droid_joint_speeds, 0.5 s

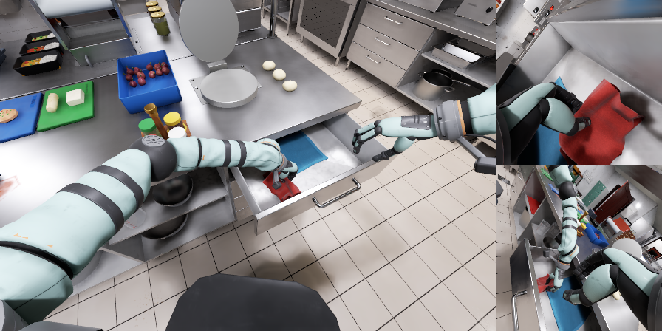R joints 86 97 -79 122 -62 44 127, 436 -220 999, 6 17 -98, 36 91 18, 30, tips 13 18 105, 17 61 105, 3 61 106. L joints 79 17 -90 65 80 -38 23, 522 -86 717, -3 5 -100, -51 86 6, 2, tips 13 -31 103, 18 -46 105, 3 -46 104. Torso joints 213. Base. Head 6 46. Camera 157 6 1323, 57 7 -82, 10 -100 -2

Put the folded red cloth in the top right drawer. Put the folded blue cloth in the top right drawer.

[0.00, 0.00, 0.00, 0.00, 0.00, 0.00, -0.01, 0.63, 0.000, 0.000, 0.000, 0.000, 0.000, 0.000, 0.000, 0.000, 0.000, -0.26, 0.13, 0.14, 0.17, -0.69, 0.40, 0.16, 1.00, 0.000, 0.000, 0.000, 0.000, 0.000, 0.000, 0.000, 0.000, 0.000, 0.000, 0.000, 0.000, 0.000, 0.00, 0.00]
